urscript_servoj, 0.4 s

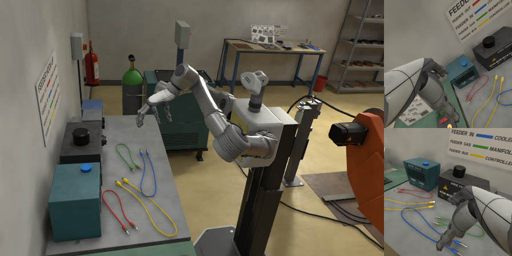R joints 20 84 -11 131 83 -56 50, 541 -315 1135, -7 43 -90, 99 16 0, 104, tips 9 -10 133, 25 112 135, 6 113 135, -11 113 131. L joints 106 64 -57 117 89 -99 76, 579 141 1406, 0 0 -100, -100 0 0, 104, tips 9 10 133, 25 -112 135, 6 -113 135, -11 -113 131. Torso joints 791. Base. Camera 764 1283 2019, -25 -84 -48, -97 24 9
servoj([0.3442, 1.4594, -0.1908, 2.2885, 1.4532, -0.9778, 0.8764]) # right
rq_move(0) # right
set_thumb([0.009, -0.010, 0.133]) # right
set_index([0.025, 0.112, 0.135]) # right
set_middle([0.006, 0.113, 0.135]) # right
set_ring([-0.011, 0.113, 0.131]) # right
servoj([1.8418, 1.1148, -0.9954, 2.0372, 1.5474, -1.7199, 1.3310]) # left
rq_move(0) # left
set_thumb([0.009, 0.010, 0.133]) # left
set_index([0.025, -0.112, 0.135]) # left
set_middle([0.006, -0.113, 0.135]) # left
set_ring([-0.011, -0.113, 0.131]) # left
set_torso([0.791])
set_base([0.000, 0.000, 0.0000])

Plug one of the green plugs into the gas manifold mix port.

rq_move(74) # right
set_index([0.017, 0.112, 0.135]) # right
set_middle([0.006, 0.048, 0.089]) # right
set_ring([-0.011, 0.045, 0.088]) # right
set_base([0.000, 0.000, -0.0005])
